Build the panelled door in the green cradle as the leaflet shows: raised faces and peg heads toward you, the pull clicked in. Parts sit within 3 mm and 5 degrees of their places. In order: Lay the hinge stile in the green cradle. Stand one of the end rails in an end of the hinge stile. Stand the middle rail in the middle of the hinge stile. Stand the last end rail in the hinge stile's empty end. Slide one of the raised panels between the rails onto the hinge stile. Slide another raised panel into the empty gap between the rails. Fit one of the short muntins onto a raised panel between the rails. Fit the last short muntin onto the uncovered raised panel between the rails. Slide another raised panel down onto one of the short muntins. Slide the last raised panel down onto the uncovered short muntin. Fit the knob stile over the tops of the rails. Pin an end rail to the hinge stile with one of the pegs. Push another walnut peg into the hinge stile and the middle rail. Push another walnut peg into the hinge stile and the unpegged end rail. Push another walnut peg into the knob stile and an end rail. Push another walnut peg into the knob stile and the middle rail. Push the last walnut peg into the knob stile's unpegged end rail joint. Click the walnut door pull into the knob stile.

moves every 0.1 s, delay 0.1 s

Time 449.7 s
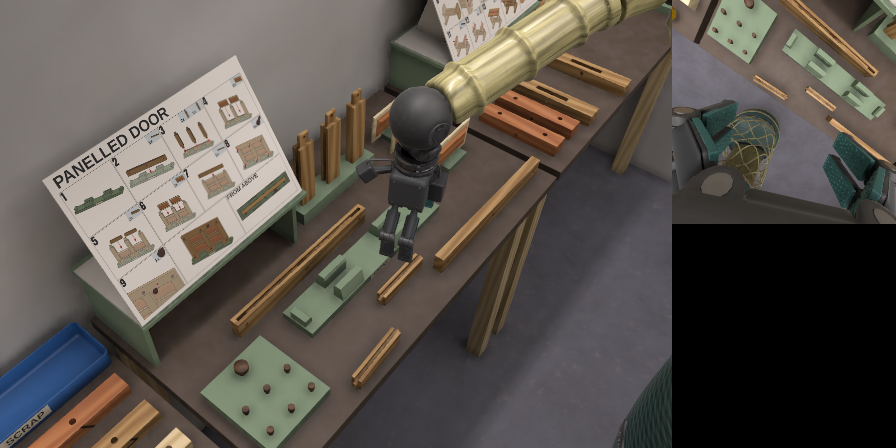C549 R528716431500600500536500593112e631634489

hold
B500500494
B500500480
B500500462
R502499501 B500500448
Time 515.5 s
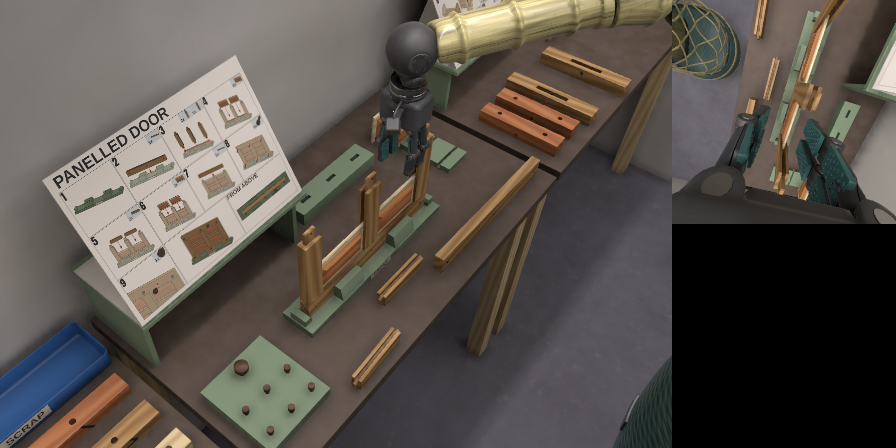C549 R530723478500600500423500564047e648653503

R504521454e490496495
R503540468500500499500e488505500
R502552484e487514506
R501559495e487519509
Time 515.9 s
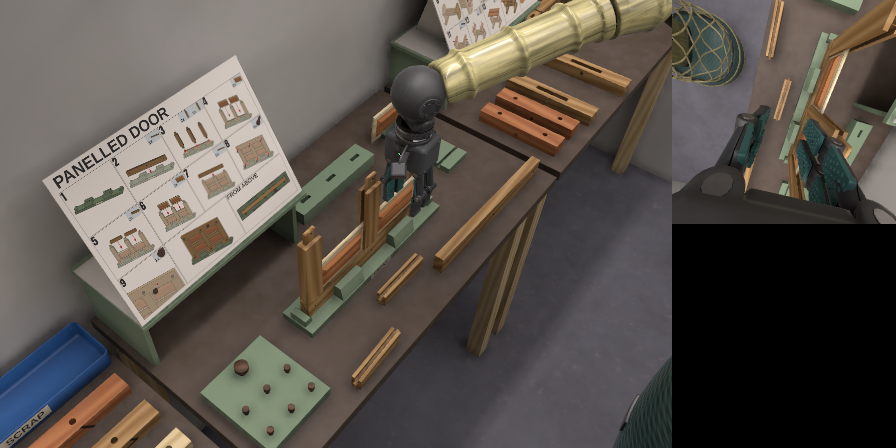C549 R532738464501600501423500564047e643654502

R500560499e487521509
R500559500e486522509
R500558499e485522508
R500556499e485522507
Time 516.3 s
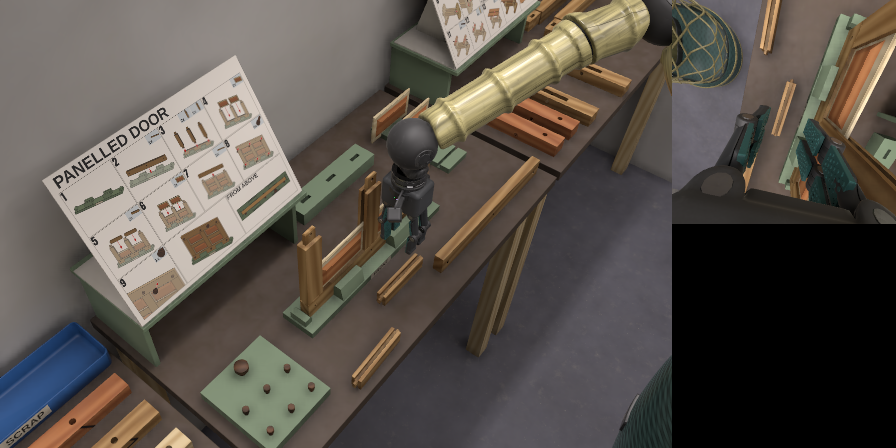C549 R532764464501600500423501564047e636663506

R500554500e485522506
R500545500e487519505
R500531499
R500518500
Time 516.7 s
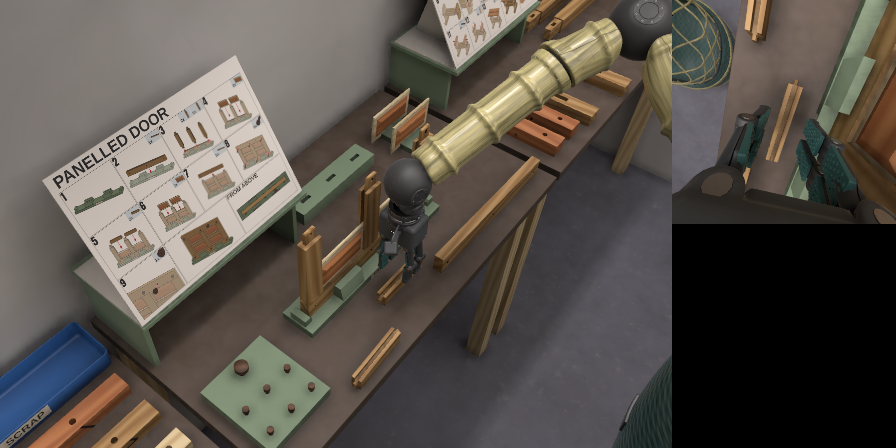C549 R531783464501600500423501564047e630671507

R501508500
R500503499
hold
hold
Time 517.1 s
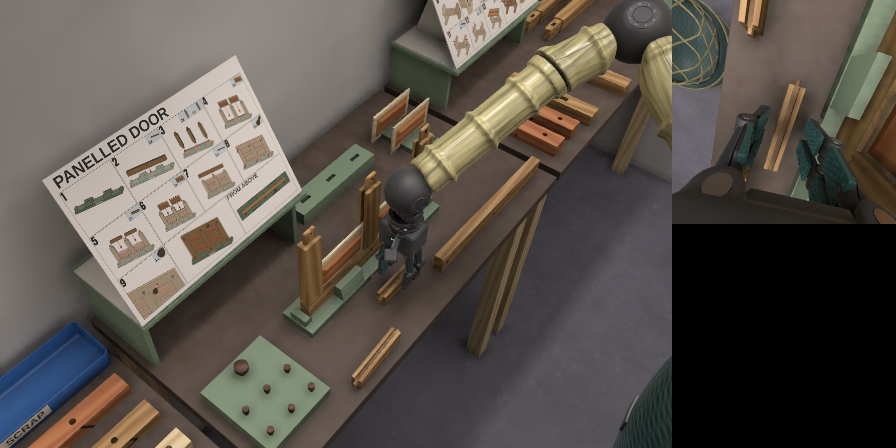C549 R532786464501600500423500564047e629672507

hold
R500510500
R499519500500499501500
R499519500e495511503
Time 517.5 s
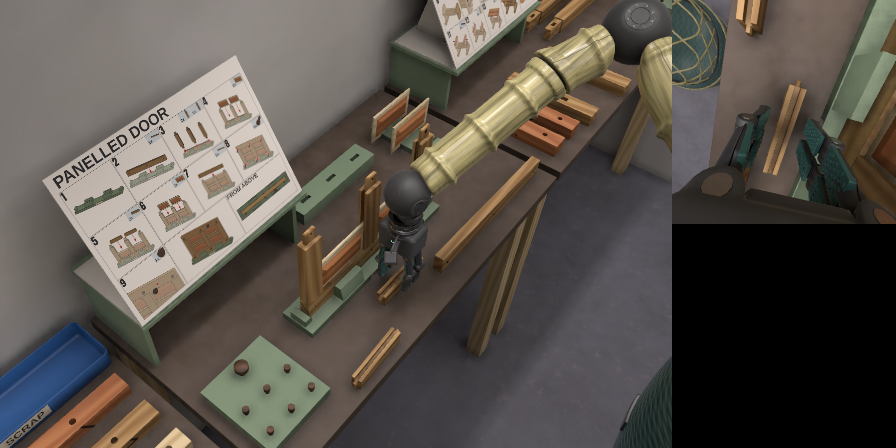C549 R532789464500600500423500564047e629673507

R500513500
R501507500
R500503500
hold
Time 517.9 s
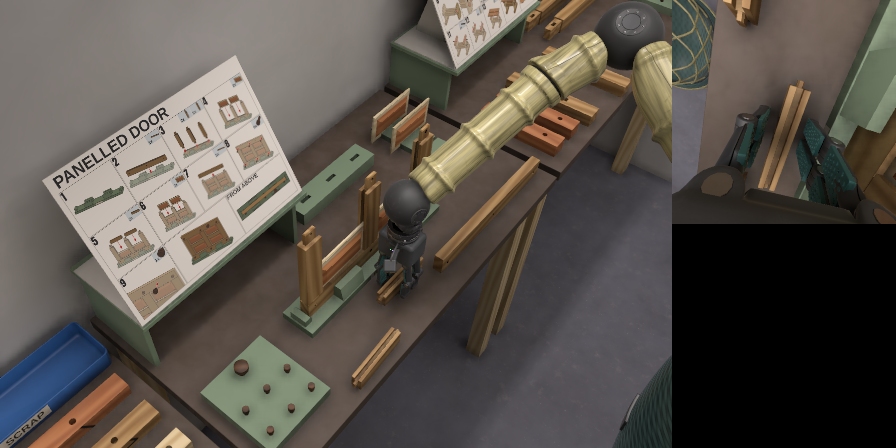C549 R531794464500600500422500563047e627676508

R500501500
hold
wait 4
R501500500
hold
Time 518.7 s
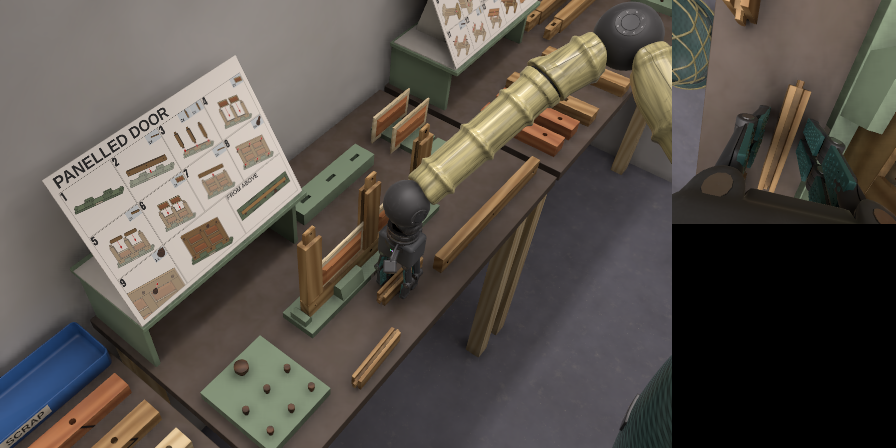C549 R531794464500600500422500563047e627676508

R500500500
hold
hold
R500500500500500500460
R500500500500500500460
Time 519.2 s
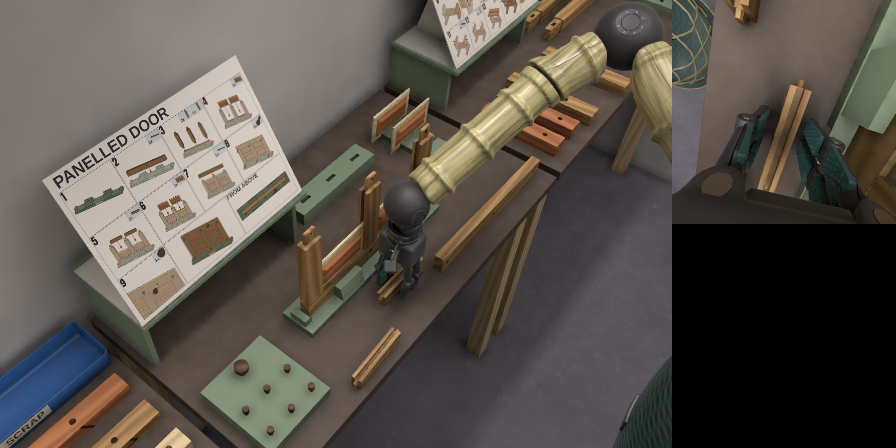C549 R532794464500600500422500563046e627676508

R500500500500500500460
R500499499500500500467
hold
hold
R500498500
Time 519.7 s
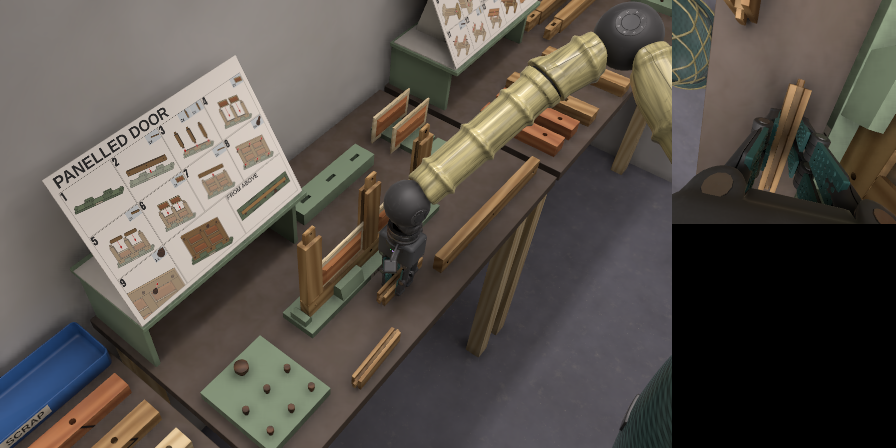C549 R532794464500600500422500563021e627676508

R500486500
R500473500e510489499
R500463499e513486499
R501460499e513484497
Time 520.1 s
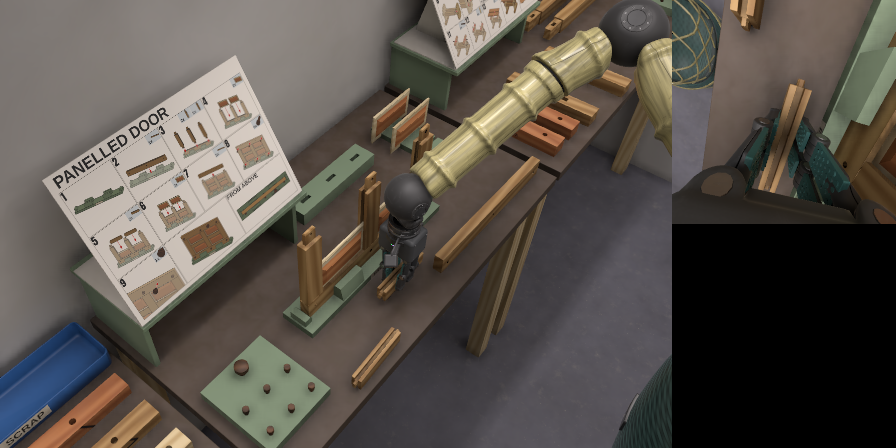C549 R532788464499600500422499563021e629674508

R500458500e514482496
R500458500e513483496
R500457500e512483495
R500458499e512483495
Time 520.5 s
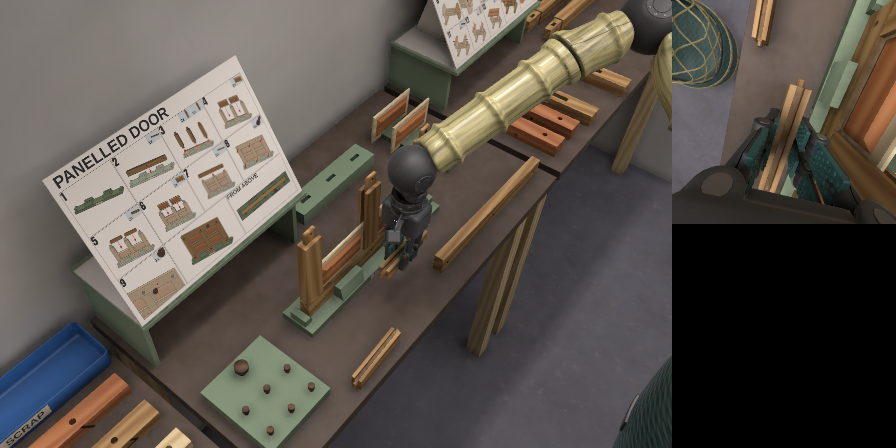C549 R532770464499600500422499563021e635666507

R499458499e510485494
R498457499e508485494
R494458500e504485492
R489460499501500499500e497484490
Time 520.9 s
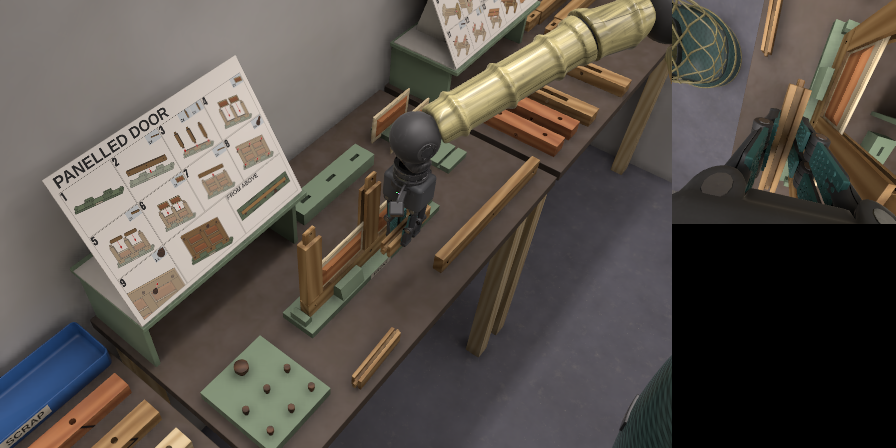C549 R531749464499600500422500563021e641658504

R479460498502500498500e486484486
R470461497502500498500e476484482
R460464496503500498500e465486477
R453469496503500497500e457489474
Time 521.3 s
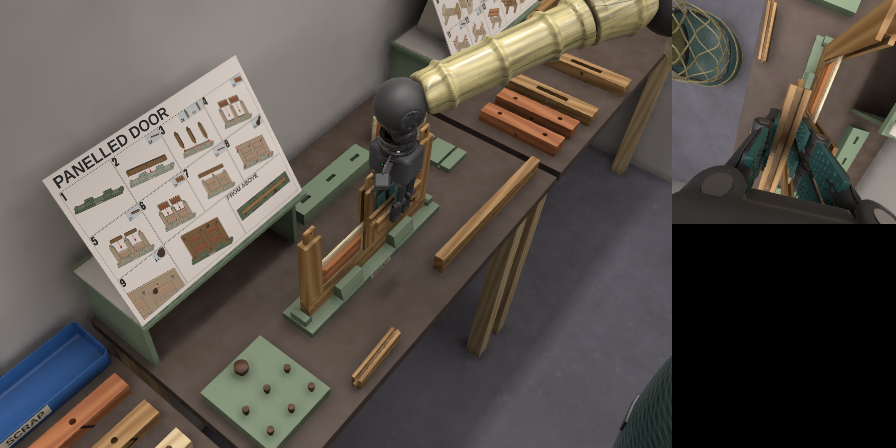C549 R523734464501600502422500563021e635653499

R451476495503500497500e453493472
R454485496504501498500e457498474
R471500497
R488512499
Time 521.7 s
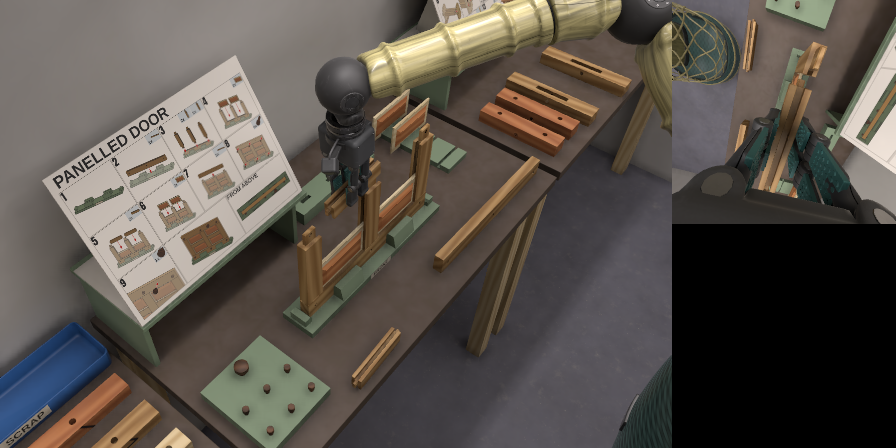C549 R503723462506600506423501564021e616650487

R498513501
R500507501500500500500
hold
hold
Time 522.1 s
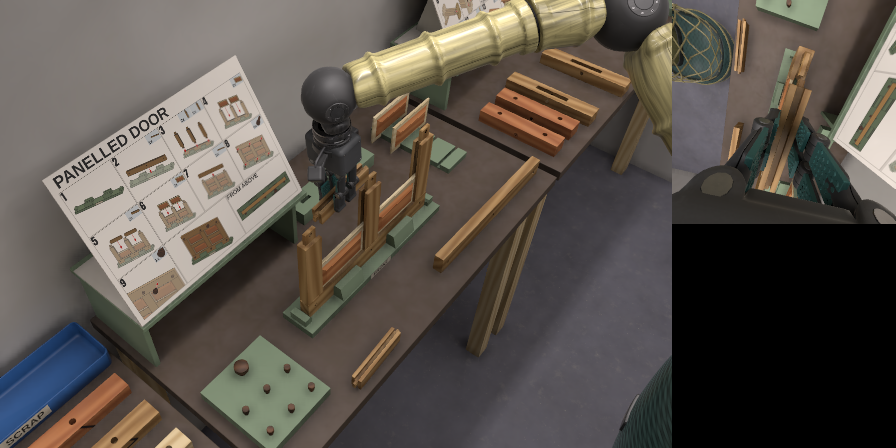C549 R500727462506600507423500564021e612651486

hold
hold
R500504499
R500507498
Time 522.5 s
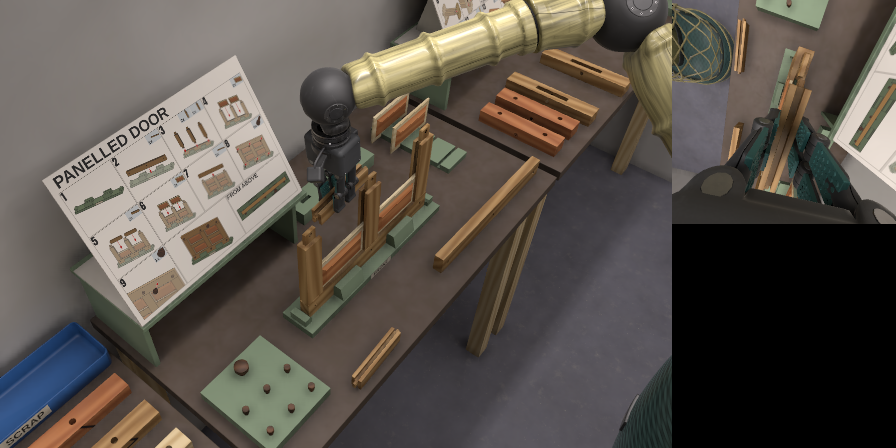C549 R500728462506600507423500564021e612651486

R500507499
R500506500
R501509500
R501511500500499500500
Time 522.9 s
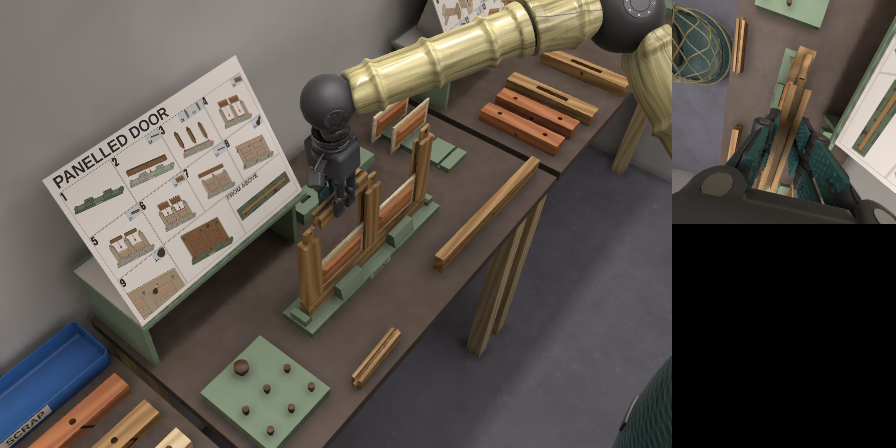C549 R500731461506600507423500564021e611652486

R500511501
R500509500e498506504
R500508499
R500507499
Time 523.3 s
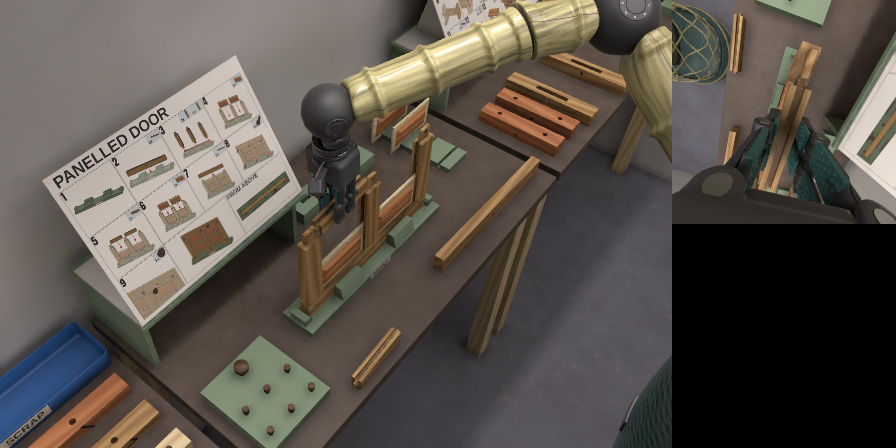C549 R500735462506600507422500563021e611654487

hold
R499501498
R499501498498500502500
R500502500496500503500
